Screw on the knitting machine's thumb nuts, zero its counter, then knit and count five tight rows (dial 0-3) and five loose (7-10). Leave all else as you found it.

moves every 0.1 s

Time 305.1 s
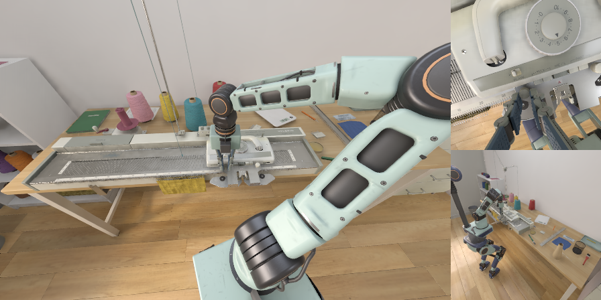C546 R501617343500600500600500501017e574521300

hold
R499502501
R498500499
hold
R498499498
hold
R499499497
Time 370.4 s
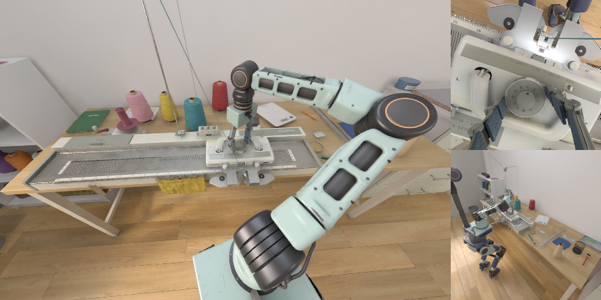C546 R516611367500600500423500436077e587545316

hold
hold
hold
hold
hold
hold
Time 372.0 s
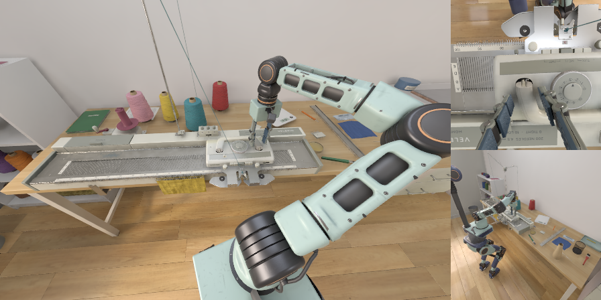C546 R537609370500600500405500470048e593544304

R500507500
hold
hold
hold
hold
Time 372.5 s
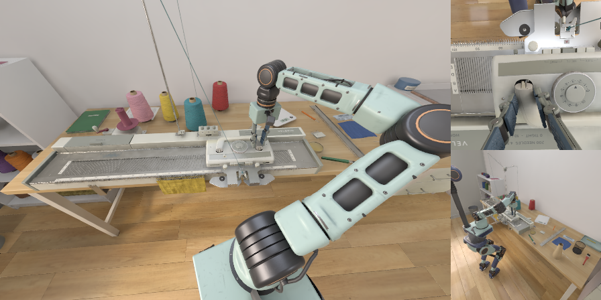C546 R537611370500600500405500470030e594545304

R499500500
R494500500
R486500499501500500500
R471500498e492497512
R459500497e485495520
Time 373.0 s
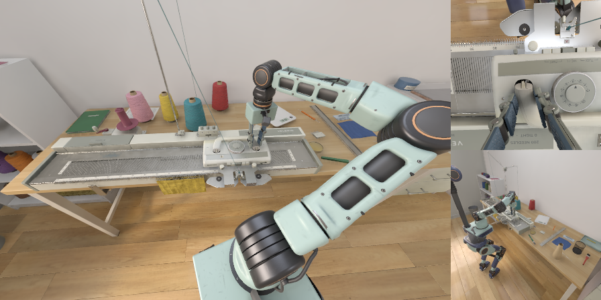C546 R531611370500600500404500470030e591544307

R448500496e478491525
R440500496e472489529
R437500496e467489531
R435500496e464489531
R434500496e460490530
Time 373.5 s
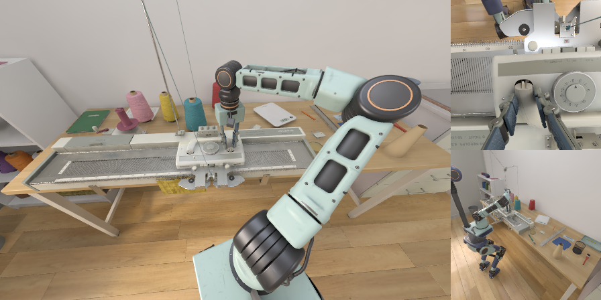C546 R502611368501600500404501471030e575538322

R434500495e457492529
R433499495e455494527
R431499495501498502500e452496526
R431499495e450498524
R430499495e448500521
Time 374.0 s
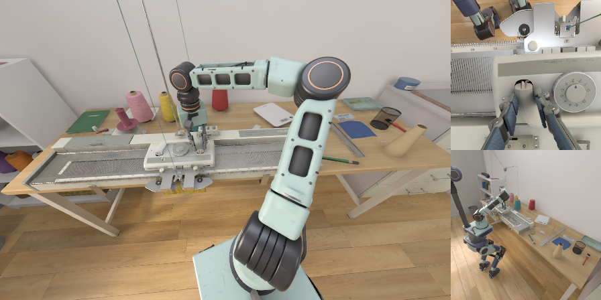C546 R473611365502600499404502471030e550535336

R430498495e446503518
R430498495e445506515
R431498495e445507512
R432498495e444509509
R435497495e446511505
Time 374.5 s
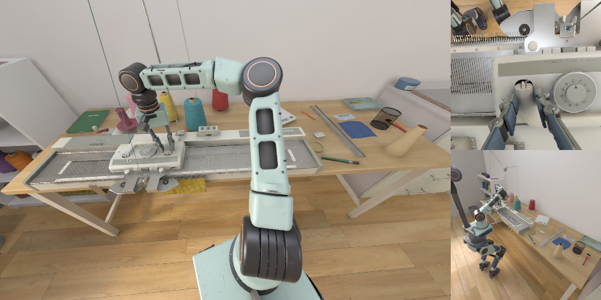C546 R436611362502600499404502471030e520538343

R438497495501498503500e447512501
R444497496e453511498
R452497496e460510496
R465496497e472508496
R476496498
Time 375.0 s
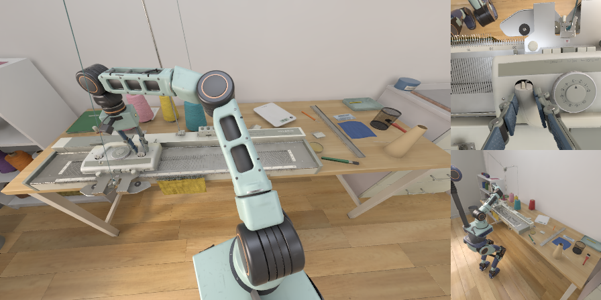C546 R411612360502600500404502471030e495545342

R487496499
hold
hold
R503496500
R511497501
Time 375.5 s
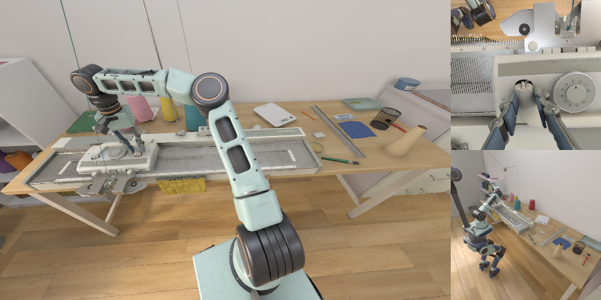C546 R408612360502600500404502471030e493545342

R527497502
R542497503e543489506
R553497504e553489504
R560497505e557488501
R564498505e559489497
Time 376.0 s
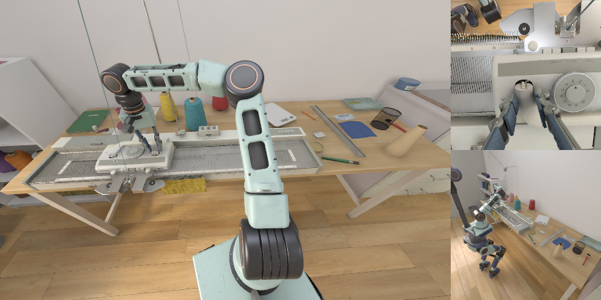C546 R430611362499600501405500470030e516539343

R566498505e559490493
R566498506e558493489
R567498506e557495486
R569499506e556497482
R569499506499500498500e553499480
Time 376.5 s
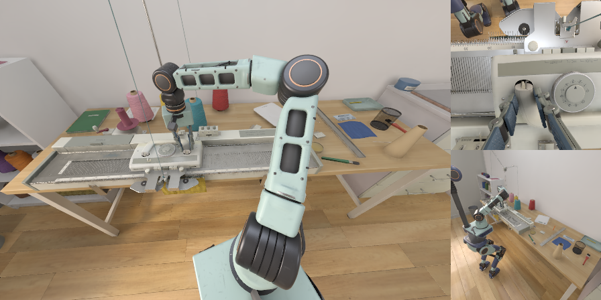C546 R463611364498600501405498470030e548535337

R570499506e552502477
R570499506e548504475
R571499506e547505472
R570499506e543507471
R569499506e539508470
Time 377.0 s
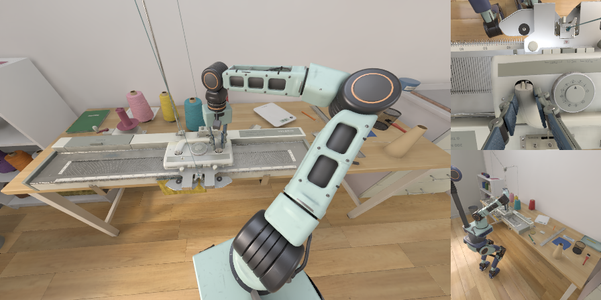C546 R497611367498600501405498470030e574538323

R569499506499500498500e536509469
R566499506e531509470
R563499506e527510471
R556499505500500498500e522509474
R547499504e516507480
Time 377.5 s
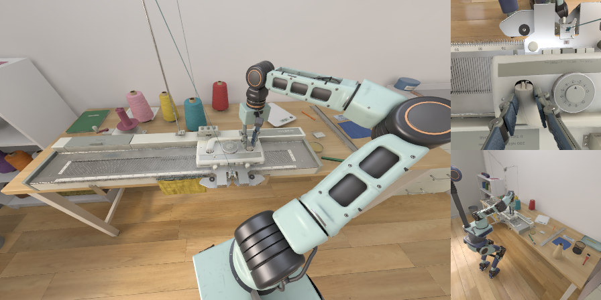C546 R529611370498600500405498470030e592544307

R533499503e510504486
R521499503
R505500501
R492500501
R475500499
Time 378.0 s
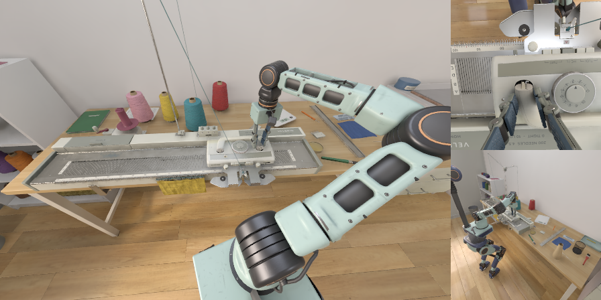C546 R537611370499600500404499470030e593545304

R458499498e484492520
R447500497e478491526
R441500497e472489529
R436500497e468489531
R434500497e464490532
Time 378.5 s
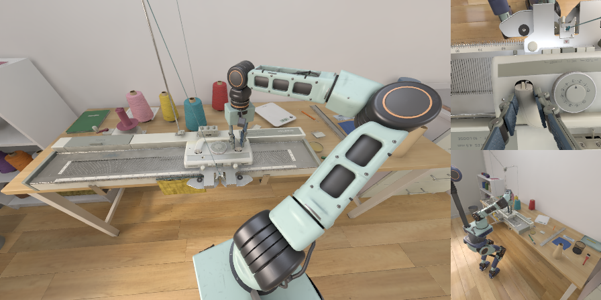C546 R511611368500600499404500471030e581539317

R433500497e460490532
R433500497e458492530
R433500497e455494528
R430500497e451496527
R430499497e449498525
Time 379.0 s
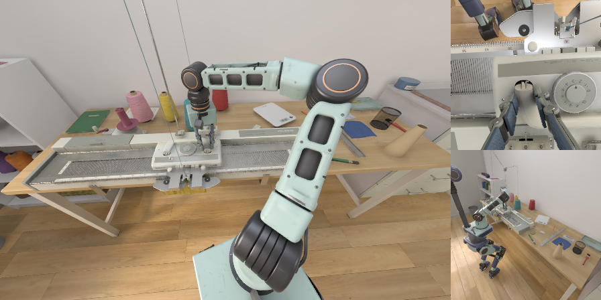C546 R477611366501600499404501471030e557535333

R429499497502498502500e447500523
R430499497e446503519
R430499497e444506517
R429499497e442507513
R430499497e442509509
